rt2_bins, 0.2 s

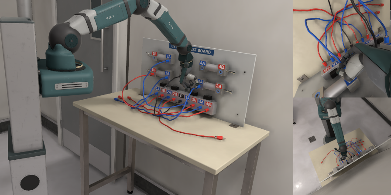R 739 107 1004, 61 -43 -67, -27 68 -68, 0, tips 18 36 106, 19 51 108, 7 44 69. Base. Camera -115 -1030 1396, 43 85 -31, 90 -43 5

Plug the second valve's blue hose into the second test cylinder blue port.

0 132 129 129 128 128 128 255 128 128 128 128 128 128 128 128 126 128 128 128
